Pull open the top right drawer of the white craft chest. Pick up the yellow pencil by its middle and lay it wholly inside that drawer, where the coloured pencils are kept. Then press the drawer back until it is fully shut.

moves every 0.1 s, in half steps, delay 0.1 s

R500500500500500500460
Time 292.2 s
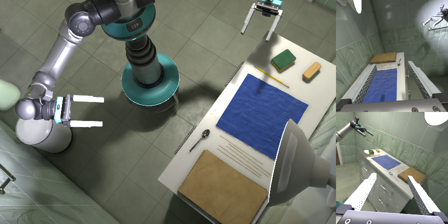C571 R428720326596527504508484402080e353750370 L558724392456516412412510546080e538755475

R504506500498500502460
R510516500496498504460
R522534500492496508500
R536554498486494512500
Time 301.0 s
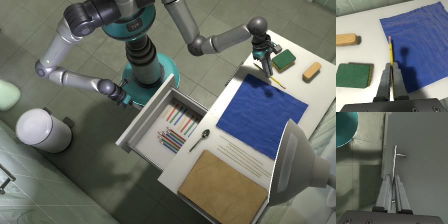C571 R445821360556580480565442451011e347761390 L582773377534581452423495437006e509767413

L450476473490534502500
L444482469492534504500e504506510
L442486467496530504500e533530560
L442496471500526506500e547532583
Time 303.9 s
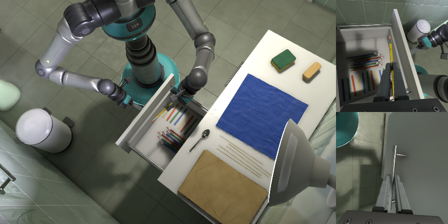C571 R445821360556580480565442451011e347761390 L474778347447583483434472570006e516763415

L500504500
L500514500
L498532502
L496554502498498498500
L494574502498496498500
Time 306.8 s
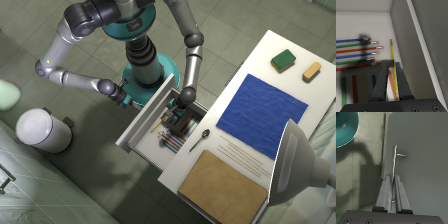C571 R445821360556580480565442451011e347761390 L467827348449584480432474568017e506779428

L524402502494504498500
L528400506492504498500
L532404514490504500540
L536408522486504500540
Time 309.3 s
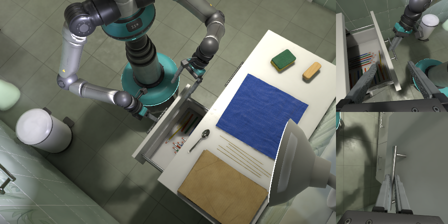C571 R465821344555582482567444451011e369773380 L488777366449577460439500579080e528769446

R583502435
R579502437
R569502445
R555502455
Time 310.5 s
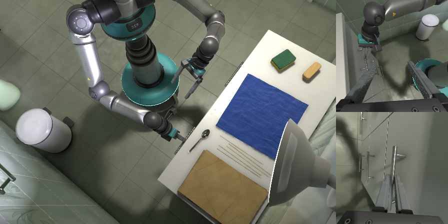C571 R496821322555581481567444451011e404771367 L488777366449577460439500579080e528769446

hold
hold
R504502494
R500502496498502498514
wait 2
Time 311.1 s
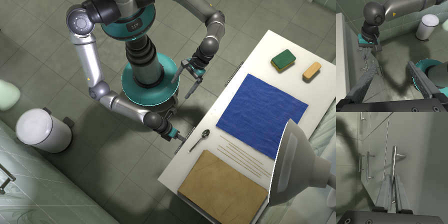C571 R496821322555581481566444451012e403771367 L488777366449577460439500579080e528769446

hold
R500498500
R496492502
R490484504
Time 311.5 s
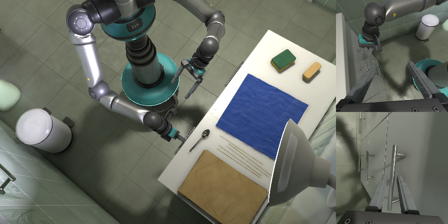C571 R496821321555581480566443451025e403772367 L488777366449577460439500579080e528769446

R480472508
R472460512500500500540e468500502
R460448517500500500540e456498501
R452442521500500500540e448494499
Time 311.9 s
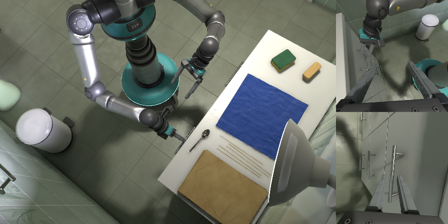C571 R491815323556581480566443451026e398772367 L488777366449577460439500579080e528769446

R454450521500498500540e452494499
R462460517500498500536
R474472512
R484484508
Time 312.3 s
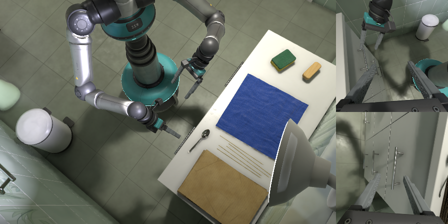C571 R482804327556581480566442451062e388770367 L488777366449577460439500579080e528769446

R494494504
hold
hold
hold
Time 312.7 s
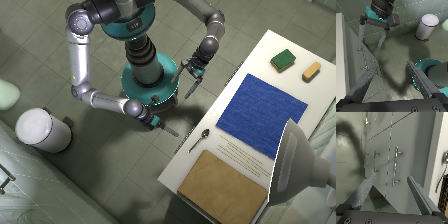C571 R479802328556581480566443451080e385770367 L488777366449577460439500579080e528769446

R500500500
hold
hold
hold
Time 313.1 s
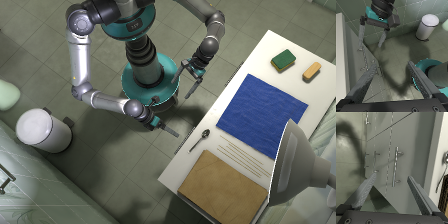C571 R479802328556581480566443451080e386770367 L488777366449577460439500579080e528769446

hold
hold
hold
hold
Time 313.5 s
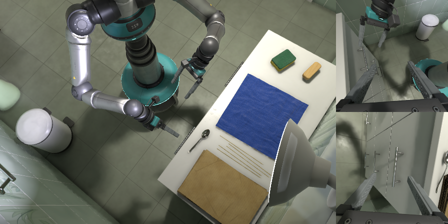C571 R479802328556581480566443451080e386770367 L488777366449577460439500579080e528769446

done
